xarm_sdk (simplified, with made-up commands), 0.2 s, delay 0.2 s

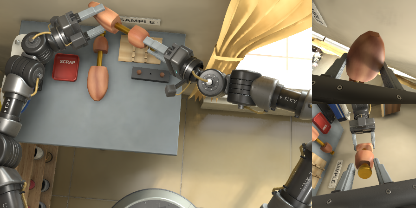R 642 -112 302, 72 65 -24, 15 18 97, 43. L 772 1 262, 26 -96 3, 23 10 97, 70. Base. Camera 255 -38 1286, 22 -6 -97, -20 -98 1
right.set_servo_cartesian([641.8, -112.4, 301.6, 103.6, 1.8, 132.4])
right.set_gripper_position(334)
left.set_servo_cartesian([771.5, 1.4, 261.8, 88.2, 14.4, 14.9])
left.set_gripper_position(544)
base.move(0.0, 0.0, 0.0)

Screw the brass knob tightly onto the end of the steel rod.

right.set_servo_cartesian([643.6, -117.5, 302.3, 103.3, 1.5, 133.7])
right.set_gripper_position(273)
left.set_servo_cartesian([771.3, 1.3, 262.7, 87.8, 14.9, 14.8])
left.set_gripper_position(467)
